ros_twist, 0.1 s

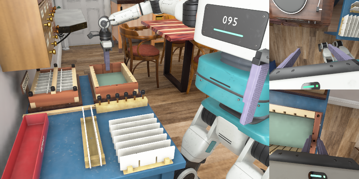R 247 -698 790, 0 0 -100, -22 -98 0, 23. L 330 290 1029, 0 0 -100, 0 -100 0, 128. Base. Camera 676 406 1263, -43 -77 -47, -87 49 0

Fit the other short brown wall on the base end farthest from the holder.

right_twist: {linear: {x: 0.000, y: 0.000, z: 0.000}, angular: {x: 0.00, y: 0.00, z: 0.00}}
right_gripper: {position: 0.033}
left_twist: {linear: {x: 0.000, y: 0.000, z: 0.000}, angular: {x: 0.00, y: 0.00, z: 0.00}}
left_gripper: {position: 0.128}
cmd_vel: {linear: {x: 0.000, y: 0.000}, angular: {z: 0.00}}
